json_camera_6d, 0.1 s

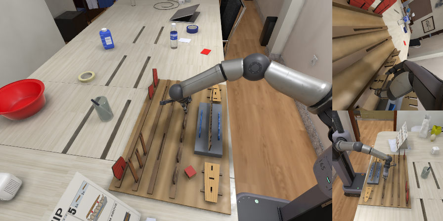R 105 -21 912, 30 69 65, 20 -72 67, 26, tips 13 12 105, 13 64 105, 5 37 59, -9 34 53. Base. Camera 711, -5 -69 -73
{"arm": {"position": [0.105, -0.021, 0.912], "rotation": [-0.934, 0.069, 0.352, 0.199, -0.716, 0.669], "gripper": 0.026, "thumb": [0.013, 0.012, 0.105], "index": [0.013, 0.064, 0.105], "middle": [0.005, 0.037, 0.059], "ring": [-0.009, 0.034, 0.053]}, "base": [0.000, 0.000, 0.000]}

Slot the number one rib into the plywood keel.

{"arm": {"position": [0.105, -0.021, 0.912], "rotation": [-0.934, 0.069, 0.352, 0.199, -0.716, 0.669], "gripper": 0.010, "thumb": [0.014, 0.024, 0.103], "index": [0.014, 0.053, 0.104], "middle": [0.005, 0.037, 0.055], "ring": [-0.009, 0.034, 0.050]}, "base": [0.000, 0.000, 0.000]}
